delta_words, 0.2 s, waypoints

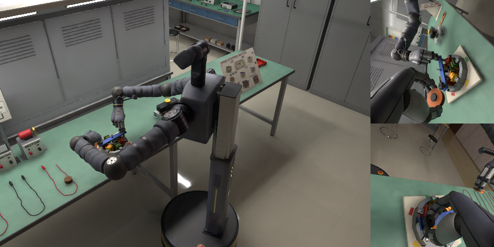R -372 1109 1459, 0 100 1, 10 1 -100, 22, tips 15 27 124, 24 64 125, 6 64 125, -10 43 55, -22 41 50. L -487 1053 1240, -33 83 45, -57 21 -80, 33, tips 16 -23 124, 24 -71 125, 7 -71 125, -10 -42 56, -22 -41 51. Base. Camera 1997, 0 59 81, 100 -1 0

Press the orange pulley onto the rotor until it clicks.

R down 1 tipaway 0 close 16t502522493i499488496m500494498r499499500l500500500 L right 0 tipaway 0 close 15t501480495i499510498m500510497r500500501l501500500 B500500500
